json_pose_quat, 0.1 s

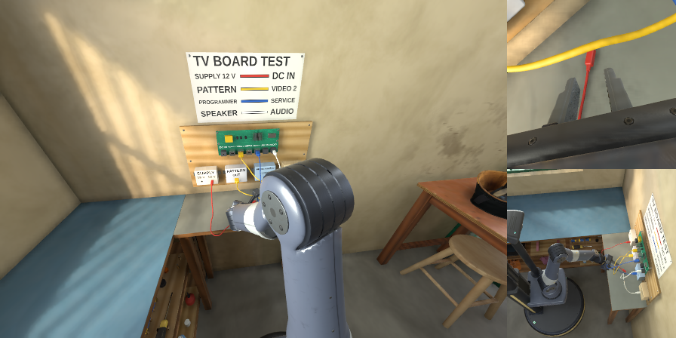R 571 79 821, 77 -25 -59, -40 -91 -13, 34. Base. Head -8 32. Camera 30 141 1358, 84 -12 -53, -14 -99 0
{"arm": {"position": [0.571, 0.079, 0.821], "rotation": [0.035, 0.866, -0.211, 0.452], "gripper": 0.034}, "base": [0.000, 0.000, 0.000], "head": [-0.138, 0.558]}

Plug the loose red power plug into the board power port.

{"arm": {"position": [0.584, 0.070, 0.818], "rotation": [0.032, 0.864, -0.209, 0.458]}}
